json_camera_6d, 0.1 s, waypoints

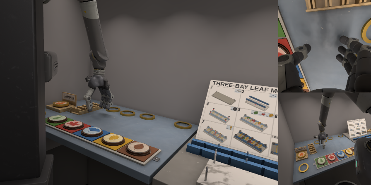R -229 75 1079, -7 98 18, 63 -9 77, 77, tips 0 -51 176, 30 49 178, 0 49 178, -30 49 178. Base. Camera 358, 7 -98 -19
{"arm": {"position": [-0.229, 0.075, 1.079], "rotation": [-0.776, -0.168, 0.608, 0.626, -0.093, 0.774], "gripper": 0.077, "thumb": [0.000, -0.051, 0.176], "index": [0.030, 0.049, 0.178], "middle": [0.000, 0.049, 0.178], "ring": [-0.030, 0.049, 0.178]}, "base": [0.000, 0.000, 0.000]}

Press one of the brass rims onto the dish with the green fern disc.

{"arm": {"position": [-0.199, 0.063, 1.155], "rotation": [-0.776, -0.167, 0.608, 0.627, -0.103, 0.772], "gripper": 0.078, "thumb": [0.000, -0.052, 0.176], "index": [0.030, 0.049, 0.178], "middle": [0.000, 0.049, 0.177], "ring": [-0.030, 0.049, 0.178]}, "base": [0.000, 0.000, 0.000]}
